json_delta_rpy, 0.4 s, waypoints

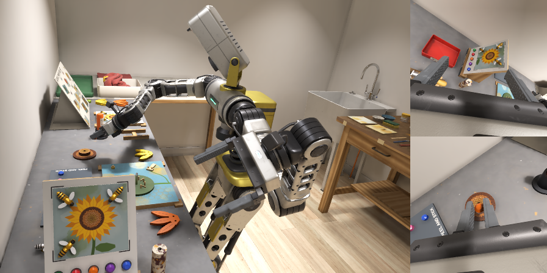R 568 -168 102, 75 -31 -59, -39 -92 -1, 18. L 300 618 352, 85 -10 -51, 14 -90 41, 110. Base. Camera 467 1085 660, -27 -88 -39, -96 25 12

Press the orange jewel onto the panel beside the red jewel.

{"right": {"position": {"x": -57.2, "y": -145.4, "z": 4.0}, "rotation": {"roll": 0.0, "pitch": 0.5, "yaw": -24.6}, "grip": 0.00}, "left": {"position": {"x": 0.0, "y": 0.1, "z": -0.1}}, "base": {"forward": 0.1, "left": 0.0, "turn_left": 0.0}}
